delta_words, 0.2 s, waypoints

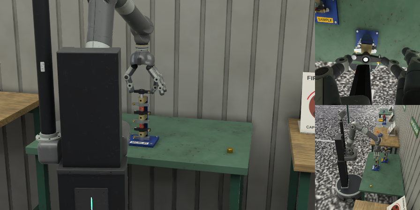R -66 498 2039, 1 100 1, 98 0 -19, 73, tips 0 -51 176, 30 95 176, 0 45 178, -30 95 176. Base. Camera 757, 0 27 96, 100 -1 0

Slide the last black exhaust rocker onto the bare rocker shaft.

R down 13 tipaway 0 close 15t500508500i500500500m500487499r500500500 B500500500
